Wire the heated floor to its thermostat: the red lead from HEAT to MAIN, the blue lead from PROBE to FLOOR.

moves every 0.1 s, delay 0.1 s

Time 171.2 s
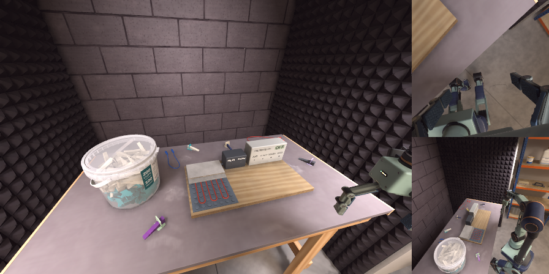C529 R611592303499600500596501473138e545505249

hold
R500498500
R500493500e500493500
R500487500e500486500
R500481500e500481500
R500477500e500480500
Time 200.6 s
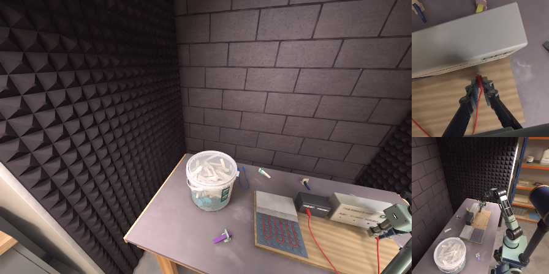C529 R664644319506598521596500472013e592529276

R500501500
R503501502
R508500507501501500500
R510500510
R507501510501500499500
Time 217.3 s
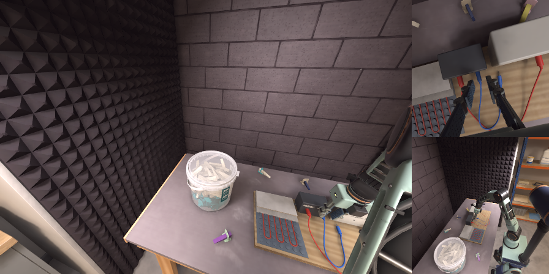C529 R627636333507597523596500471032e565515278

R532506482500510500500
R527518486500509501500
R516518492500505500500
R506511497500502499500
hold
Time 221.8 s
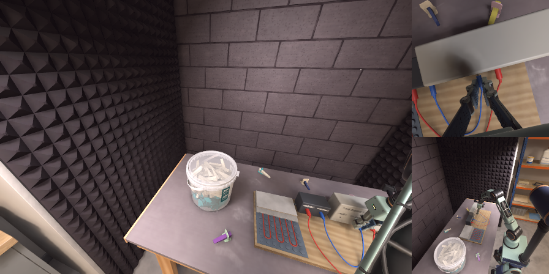C529 R656644327506597522596501472011e585528284

R504500511
R504500510
R503500507
R501500502
R500500497
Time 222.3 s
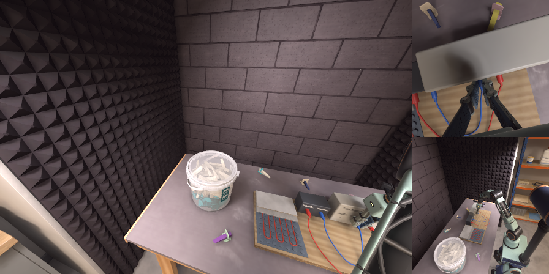C529 R657644329505598521596501472011e586529285

R499500496
hold
R499500497500500500500
hold
hold
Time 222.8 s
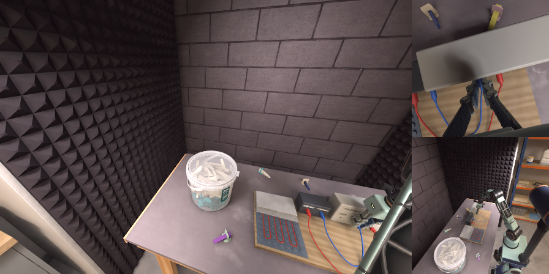C529 R656644328507597523596500472011e585528283

R500500497499500500521
hold
hold
hold
hold
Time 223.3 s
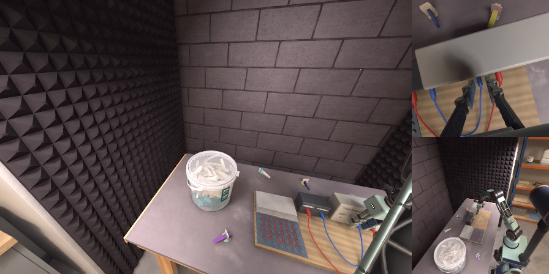C529 R656644328507597522596500472032e585528284

hold
R499490497
R498480494
R498471492500500500503
R498465490500500501511
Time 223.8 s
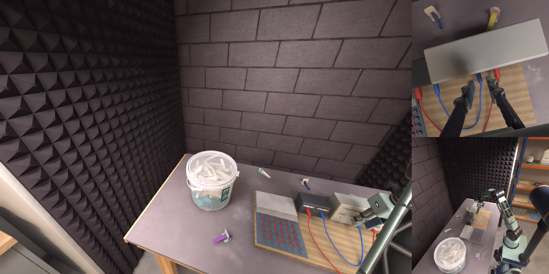C529 R656640326507597522596499472032e583526282

R497459488
R496457486500500500515
R495456485
R496457485500500500511
R497466488
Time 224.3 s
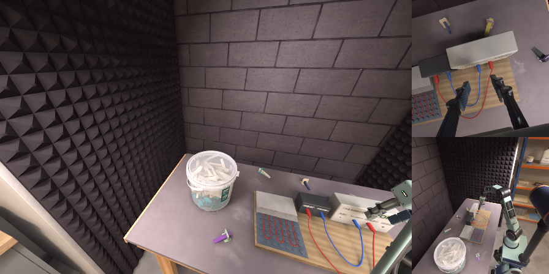C529 R654615319507597523596499472056e574517273

R498477491499500501500
R499489496
hold
hold
hold
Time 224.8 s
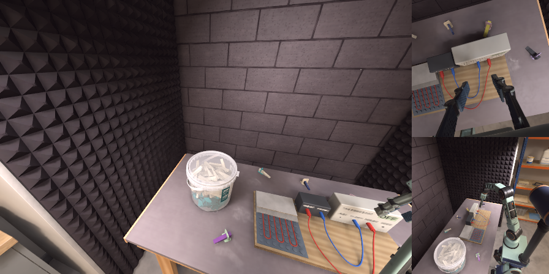C529 R653606316507597522596500472060e570514269

hold
hold
hold
hold
hold
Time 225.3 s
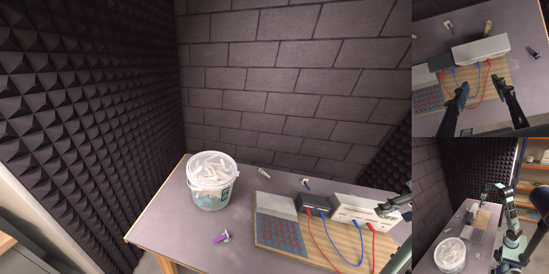C529 R653607316506597522596500472060e570514269

hold
hold
hold
hold
hold
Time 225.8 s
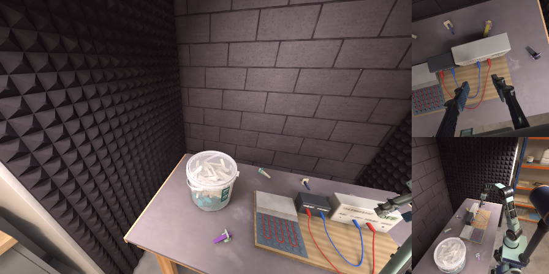C529 R653607316506597522596500472060e570514269

done
